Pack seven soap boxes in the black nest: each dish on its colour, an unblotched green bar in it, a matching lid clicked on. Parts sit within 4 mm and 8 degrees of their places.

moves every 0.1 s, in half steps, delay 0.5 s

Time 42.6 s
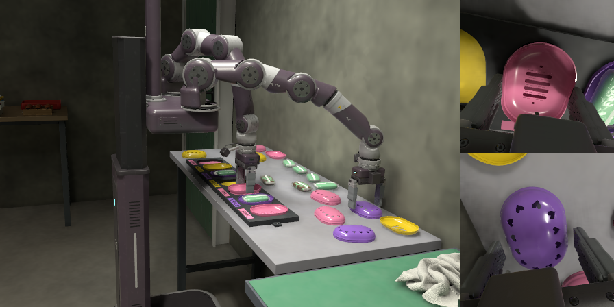C513 R612623599500600500405500468090e555527606 L516620634500600500534500406084e496499654

L498500502500500498509
hold
hold
R496482500 L498484500
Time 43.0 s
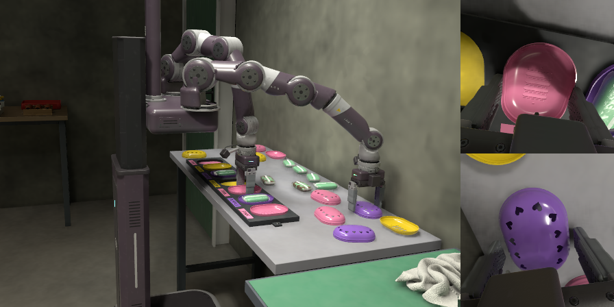C513 R613624599500600500405500468090e554529606 L516621634500600500534500406084e496500653

R496456500 L498458500
R490438505500496498500 L500444508500496500500
R475438517500488500500 L505448524500488500500
R456448532500478500500 L511464551500480500500
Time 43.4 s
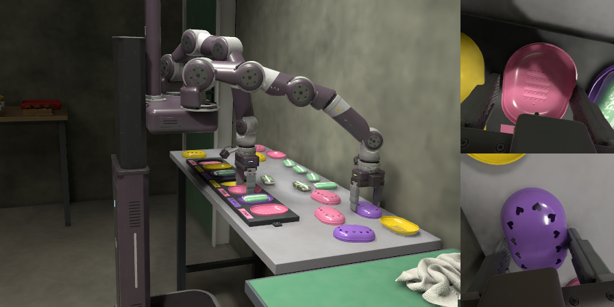C513 R613624599500600500405500468074e554530606 L516621634501600500534500406093e496500653

R433464548500472500500 L522478577500472500500
R414478561500468502500 L529488598500468502500
R406488569500464502500 L530492608502468500500
R404494571500464502500 L530494612502468500500
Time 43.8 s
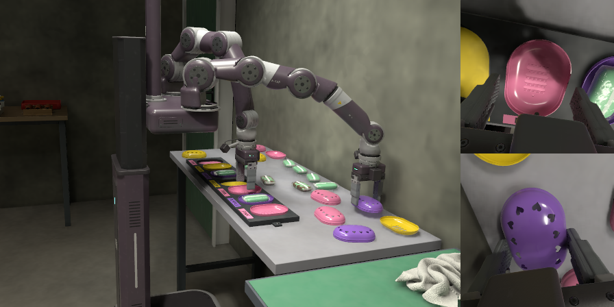C513 R611616599501600500406501466073e555516606 L516613635501600500535499406093e495492656

R400498570500464502500 L532496612502466500500
R400498570500464502500 L532498612500466500500
R400500570500464502500 L532498614500466498500
R402500571500464502500 L534498612502466498500
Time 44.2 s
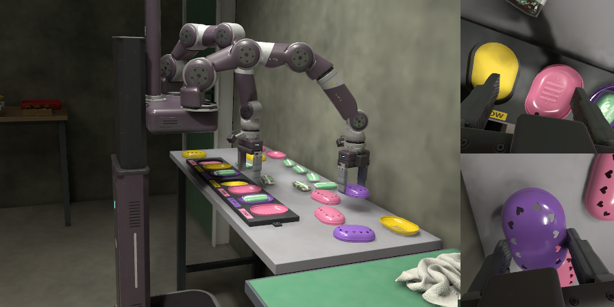C513 R600610608501600500413501450073e552502611 L521609649500600499551499414093e499488665

R402500571502464502500 L534500614502468500500
R402500571502464500500 L534500614502468500500
R400500570500464500500 L534500614502466500500
R400498570500464502500 L532500612502466498500
